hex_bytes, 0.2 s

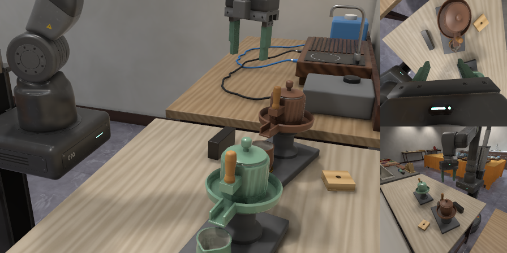R 132 219 912, 0 100 0, 72 0 -70, 70. Base. Camera 1310, 0 40 91, 100 -1 0

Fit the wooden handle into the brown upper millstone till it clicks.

done
